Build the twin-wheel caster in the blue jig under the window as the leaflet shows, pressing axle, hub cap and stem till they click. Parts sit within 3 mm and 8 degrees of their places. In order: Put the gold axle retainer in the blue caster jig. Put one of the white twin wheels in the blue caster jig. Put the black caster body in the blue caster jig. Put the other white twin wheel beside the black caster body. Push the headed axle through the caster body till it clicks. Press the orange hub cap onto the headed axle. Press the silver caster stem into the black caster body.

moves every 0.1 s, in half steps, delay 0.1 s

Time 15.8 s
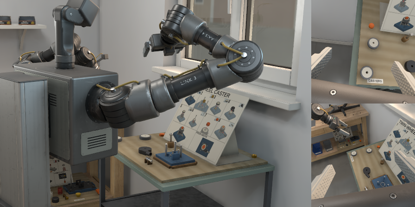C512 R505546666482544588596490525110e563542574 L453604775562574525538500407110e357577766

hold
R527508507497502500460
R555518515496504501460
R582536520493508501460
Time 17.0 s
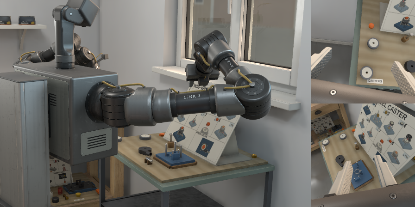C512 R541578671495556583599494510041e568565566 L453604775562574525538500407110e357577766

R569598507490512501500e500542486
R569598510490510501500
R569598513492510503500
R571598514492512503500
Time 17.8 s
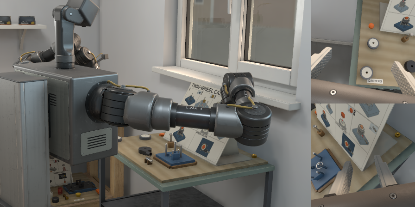C512 R570617677504566575600498496041e569584565 L453604775562574525538500407110e357577766

R574586537494508503500
R575582541494508503500
R576578545496508501500
R576572551496506501500
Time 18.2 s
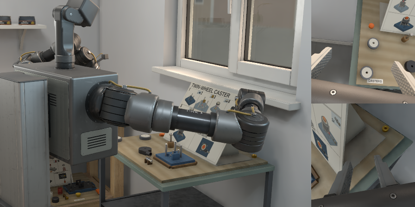C512 R585634684507570571600500491041e569592573 L453604775562574525538500407110e357577766

R576568556496506501500
R576560562
R575554564499504499500
R561540555
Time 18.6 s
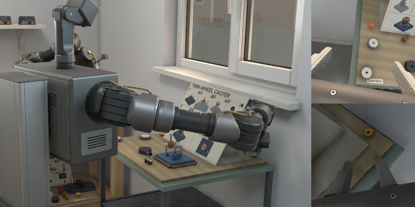C512 R600649695508572569599501488041e568596589 L453604775562574525538500407110e357577766

R544524544
R525510525
hold
hold
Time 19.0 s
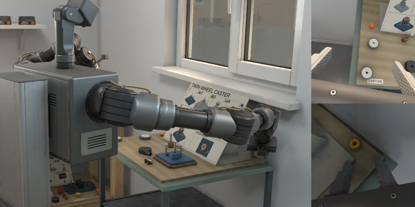C512 R608654702509572569599500487041e565596604 L453604775562574525538500407110e357577766

hold
hold
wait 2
R499498501
hold
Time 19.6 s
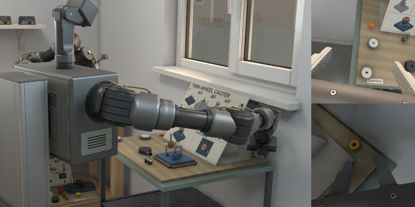C512 R608653702509572569599500487041e565596604 L453604775562574525538500407110e357577766

hold
R496502518
R493504535
R489506545
R490508544
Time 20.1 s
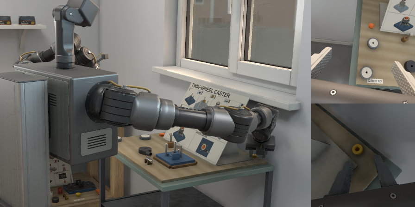C512 R607654706509572569599500487041e564596608 L453604774562574525538500407110e357577766

R493506538
R499506530500500500490
R501506524
R501506521
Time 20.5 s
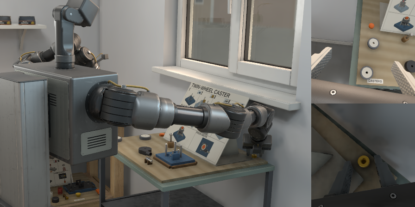C512 R606655714509572569599500487041e561596617 L453604775562574525538500407110e357577766

R501504513
hold
hold
R500500500500500500479
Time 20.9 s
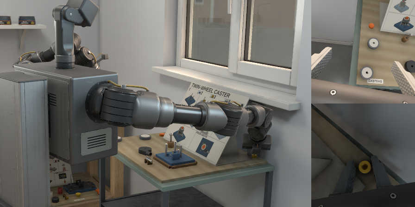C512 R606656716509572569599500487031e559595622 L453604775562574525538500407110e357577766

R500500500
hold
hold
R500500500
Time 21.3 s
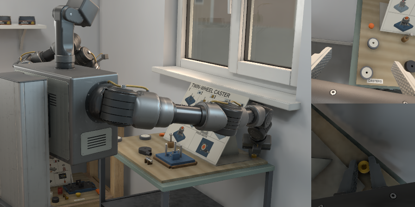C512 R606656716509572569599500487021e559595623 L453604775562574525538500407110e357577766

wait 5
R501500499
hold
hold
R500494475
R500490449
R489486426
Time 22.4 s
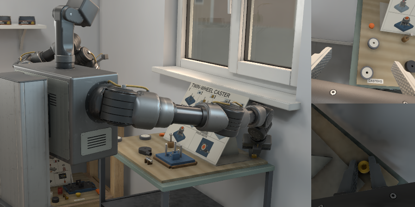C512 R606656713509572568599500487021e560595620 L453604775562574525538500407110e357577766

R470486419
R448484414501494501500
R428482417501486501500
R415478424500480500500
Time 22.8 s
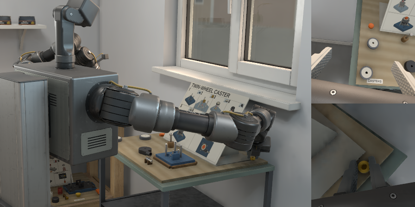C512 R599653697508572569599500489021e567598597 L454604774562574525538500407110e357577766

R409474432499476501500
R402470442499470501500
R397466453500464503500
R394462468500462503500
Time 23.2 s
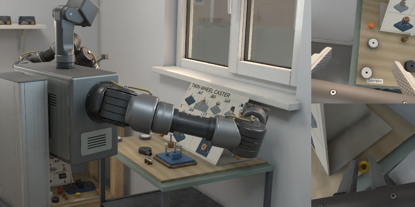C512 R581647684497572569600499506021e568598578 L453604774562574525538500407110e357577766

R392460480500460503500
R394462496500458500500
R395464509500458500500
R397468521499460501500
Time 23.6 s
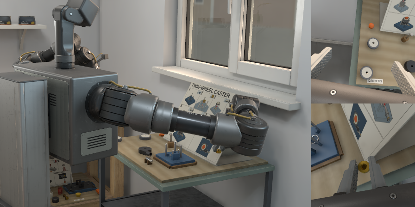C512 R560640681478572566595499532021e568595573 L453604774562574525538500407110e357577766

R395472531499460501500
R395478540499460501500
R395486548500462500500e497488582
R400496555500466500500
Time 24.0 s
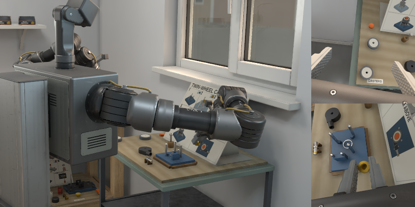C512 R540634687461572557583500556021e569593584 L453604775562574525538500407110e357577766

R408504558501472501500
R427510548501480501500
R448510535500488500500
R472506520
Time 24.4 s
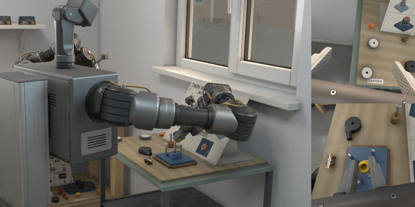C512 R523636698451572550571500570021e567592601 L453604775562574525538500407110e357577766

R490502507500498500500
hold
hold
hold
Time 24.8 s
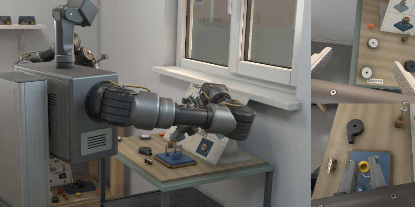C512 R520636699451572549570500571021e566593605 L453604775562574525538500407110e357577766

R497502500500494500500
R497508500500488500500
R497518500
R500530500500496500500
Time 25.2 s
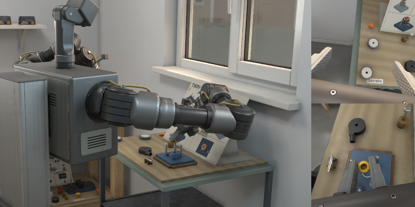C512 R520637699448572546567500575021e565593606 L453604775562574525538500407110e357577766

R501548499
R501560499
R499554499
R500540500
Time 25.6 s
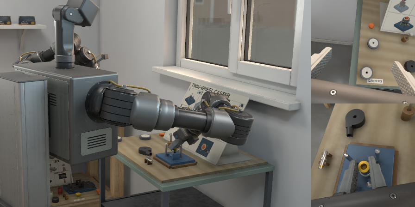C512 R520647699448572546566500575021e565597606 L453604775562574525538500407110e357577766

R500520500
hold
hold
hold
R500500500
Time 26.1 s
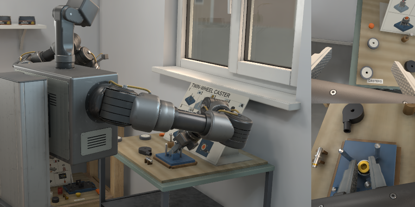C512 R520651699448572546566500575021e564600606 L453604775562574525538500407110e357577766

R500500500500500500510
R500500500500500500505
hold
hold
hold
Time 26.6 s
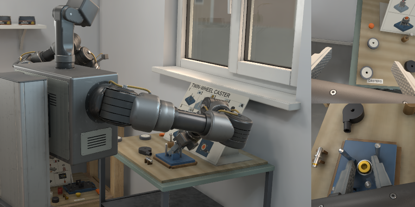C512 R520651699448572546566500575026e564600606 L453604775562574525538500407110e357577766

hold
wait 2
R500478497 L506526492497500506466e506498503
R501456499 L510556484494502514500e518492504
R500436500 L514586477493502521500e531490508
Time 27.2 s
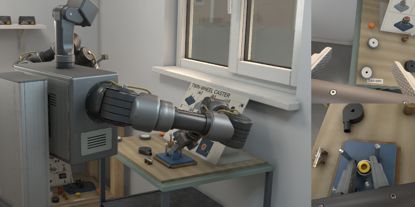C512 R520650699448572546566500575026e564600606 L454605774561575525538500407108e358576766

R501430496 L514600475490502527500e542486511
R507426476500504500500 L514612472489502528500e550488513
R513432450499508499534 L513614473489502528500e559488511
R518448425497514497500 L513612473489502528500e562488511
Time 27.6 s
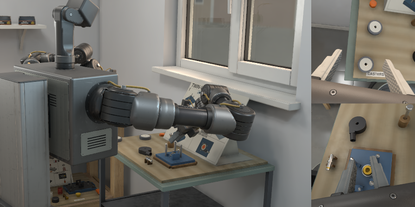C512 R520636698449572546567500574026e566593605 L457625770548586519536500407076e366574768

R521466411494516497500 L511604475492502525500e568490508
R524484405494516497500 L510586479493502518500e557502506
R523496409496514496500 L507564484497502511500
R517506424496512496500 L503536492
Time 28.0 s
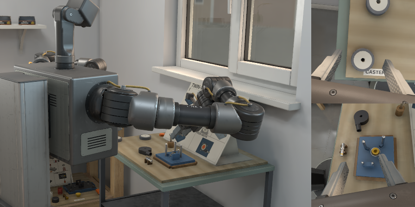C512 R525628681455574550574500567060e569588588 L459646765532594512535500406076e378573770

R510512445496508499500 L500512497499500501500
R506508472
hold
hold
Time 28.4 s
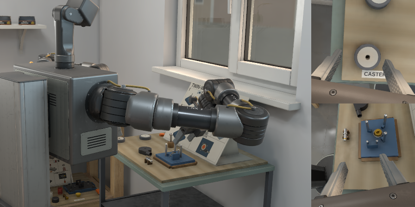C512 R527630669460576551578500562060e569588576 L459650763530595511535500406076e381575770

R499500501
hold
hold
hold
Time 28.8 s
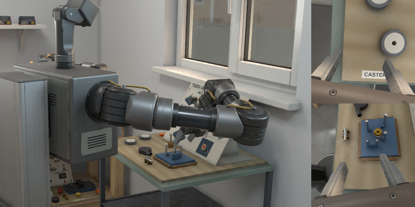C512 R527630670460576550578500562060e570588576 L460650764530595511535500406076e381575770

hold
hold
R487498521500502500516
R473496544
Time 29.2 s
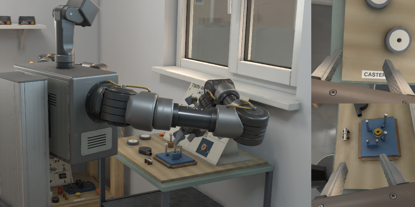C512 R527630670460576550578500562060e570588576 L460650764530595511535500406076e381575770

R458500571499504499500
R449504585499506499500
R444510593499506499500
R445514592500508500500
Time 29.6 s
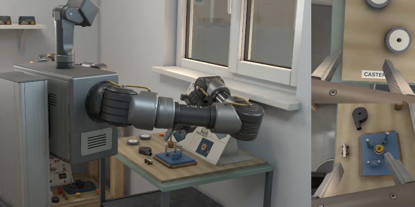C512 R519630684461577551580500560076e569589591 L460650764530595511535500406076e381575770

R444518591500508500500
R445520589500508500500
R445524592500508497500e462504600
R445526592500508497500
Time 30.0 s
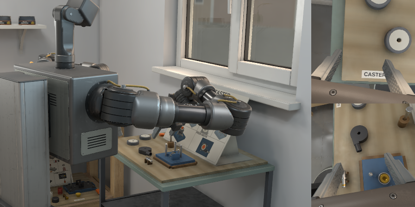C512 R507634703464577552583501556076e564591613 L460650764530595511535500406076e381575770

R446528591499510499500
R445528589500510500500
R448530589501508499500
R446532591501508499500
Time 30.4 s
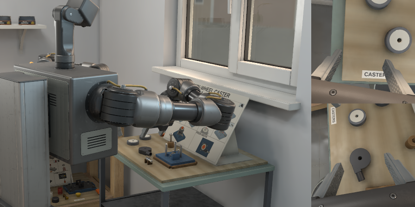C512 R496640721468578553586501551076e554593632 L459650764530595511535500406076e381575770

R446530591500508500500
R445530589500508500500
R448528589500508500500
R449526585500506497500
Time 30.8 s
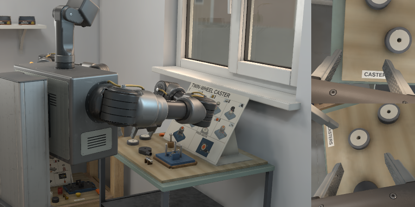C512 R485646739470578555588501547076e540595648 L459650764530595511535500406076e381575770

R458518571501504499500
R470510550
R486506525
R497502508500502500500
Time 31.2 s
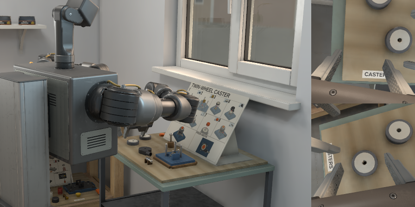C512 R477649752472579555589500545076e527595659 L459650764530595511535500406076e381575770

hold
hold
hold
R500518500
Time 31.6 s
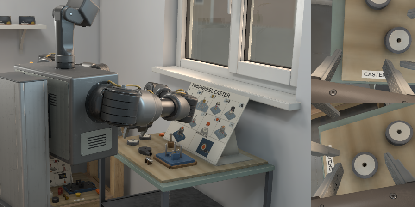C512 R477649752473579555590500544076e525594660 L460650764530595511535500406076e381575770

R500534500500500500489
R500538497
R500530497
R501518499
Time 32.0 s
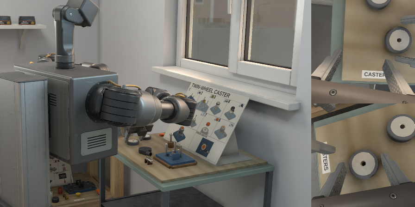C512 R477655752473579555590501544065e525597660 L460650764530595511535500406076e381575770

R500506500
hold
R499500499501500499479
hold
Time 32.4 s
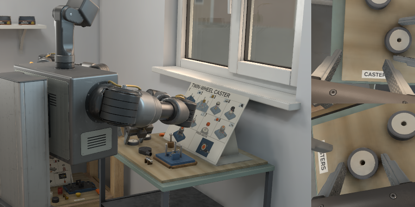C512 R477657752473579555590500544058e524599659 L459650764530595511535500406076e381575770

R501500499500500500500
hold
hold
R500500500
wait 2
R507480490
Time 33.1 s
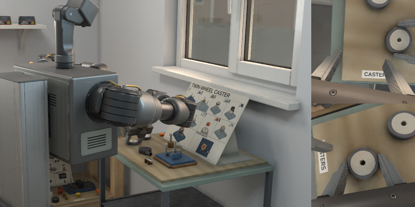C512 R477657752473579555590500544055e525599659 L459650764530595511535500406076e381575770

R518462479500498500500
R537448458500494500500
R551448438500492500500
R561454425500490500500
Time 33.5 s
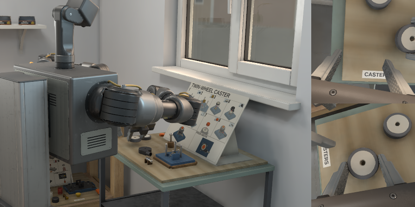C512 R481651748472579555589500545055e530596656 L459650764530595511535500406076e381575770

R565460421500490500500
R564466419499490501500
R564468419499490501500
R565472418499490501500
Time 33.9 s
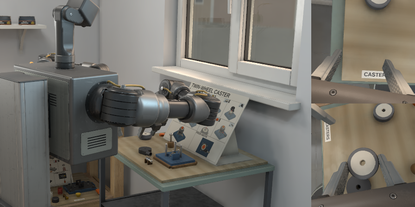C512 R493642733469579554586499551055e545592643 L460650764530595511534500406076e381575770

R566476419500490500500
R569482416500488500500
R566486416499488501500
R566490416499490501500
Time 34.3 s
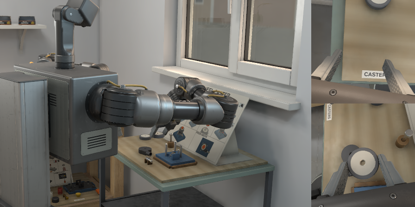C512 R506637717465579551582499557055e557590627 L459650764530595511535500406076e381575770

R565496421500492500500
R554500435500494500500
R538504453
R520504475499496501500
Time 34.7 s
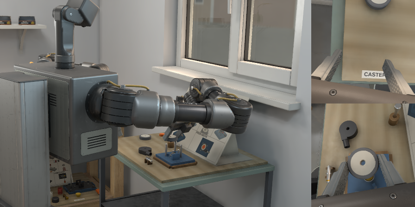C512 R519636701462578549579500561055e565589610 L460650764530595511535500406076e381575770

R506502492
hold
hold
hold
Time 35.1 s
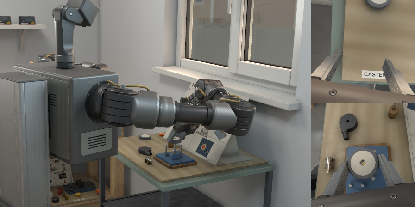C512 R521637698461578548578500563055e566590607 L459650764530595511535500406076e381575770

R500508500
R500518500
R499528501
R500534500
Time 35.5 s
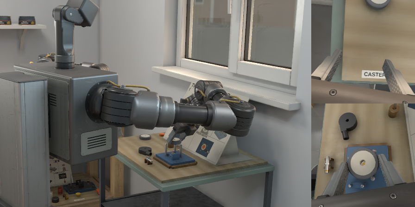C512 R521638698461579548578500563055e566591607 L460650764530595511535500406076e381575770

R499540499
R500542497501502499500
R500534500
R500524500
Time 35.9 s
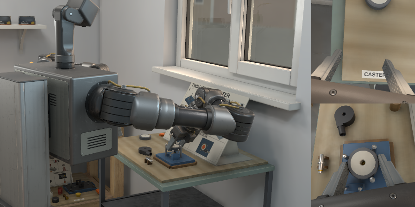C512 R521646698461578548578500562055e565595606 L460650764530595511535500406076e381575770

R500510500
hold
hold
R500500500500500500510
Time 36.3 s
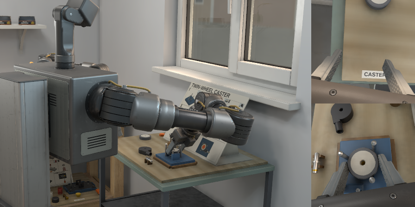C512 R521649698462578549579500562055e565597606 L459650764530595511535500406076e381575770

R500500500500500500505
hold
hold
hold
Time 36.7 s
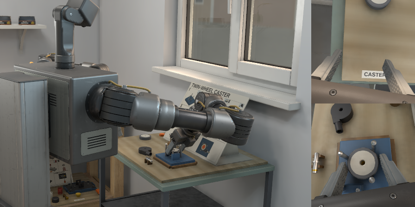C512 R521649698462578549579500562060e565597606 L460650764530595511535500406076e381575770

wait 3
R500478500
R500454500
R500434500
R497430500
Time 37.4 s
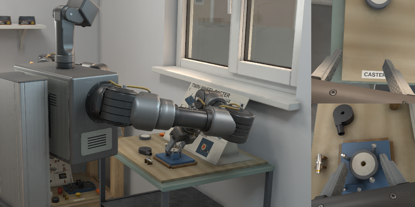C512 R521645698462578549579500562060e565595606 L460650764530595511535500406076e381575770

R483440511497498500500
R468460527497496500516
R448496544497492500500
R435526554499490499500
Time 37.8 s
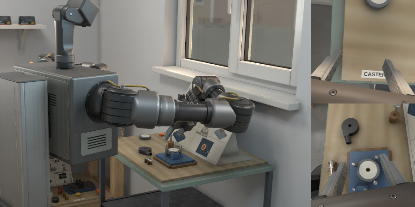C512 R518633701461579548578500563060e565587611 L460650763530595511535500406076e381575770

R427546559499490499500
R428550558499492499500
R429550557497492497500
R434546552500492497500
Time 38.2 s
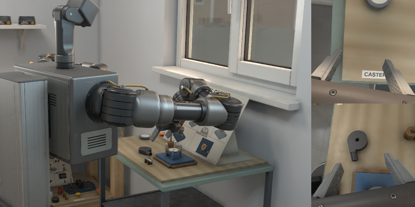C512 R504641712459580544573501568076e558591626 L459650764530595511535500406076e381575770

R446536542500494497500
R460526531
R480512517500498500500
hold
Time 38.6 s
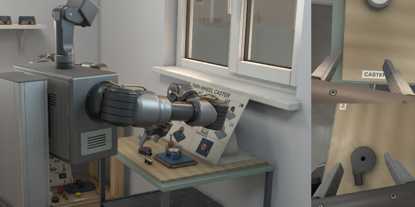C512 R493648721458581541570500571076e549595638 L459650764530595511535500406076e381575770

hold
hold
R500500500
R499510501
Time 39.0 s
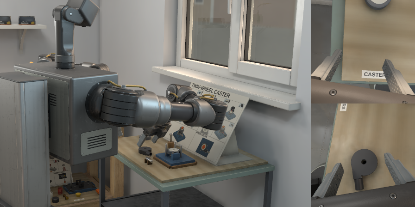C512 R493649722458581541570500571076e549595639 L460650764530595511535500406076e381575770

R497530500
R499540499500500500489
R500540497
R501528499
